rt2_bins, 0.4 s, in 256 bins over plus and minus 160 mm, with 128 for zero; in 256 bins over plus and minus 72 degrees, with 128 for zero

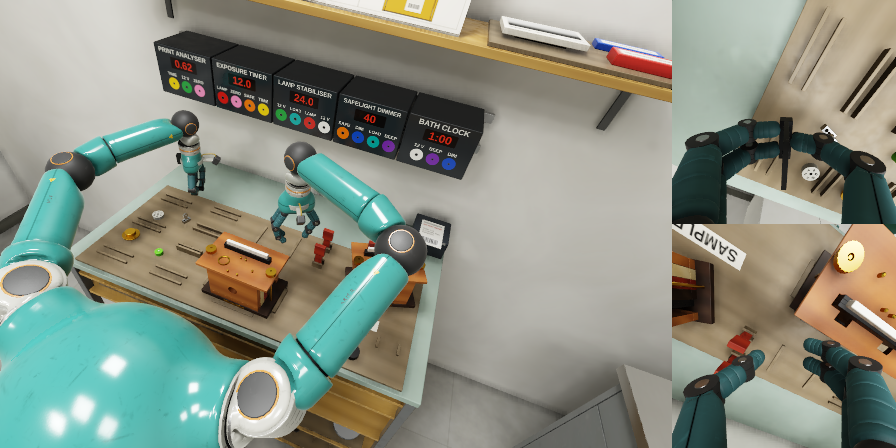R 502 -93 172, 0 1 -100, -55 83 1, 42, tips 0 -30 145, 12 29 147, -12 29 146. L 632 302 80, 1 0 -100, -91 -41 -1, 8, tips 0 14 129, 12 -11 130, -12 -11 130. Base. Camera -101 -327 823, 72 15 -68, 32 -94 13

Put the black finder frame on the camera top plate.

0 166 93 111 126 128 68 169 128 128 128 128 128 128 128 128 128 79 76 153 128 129 118 255 128 128 128 128 128 128 128 128 128 128 128 128
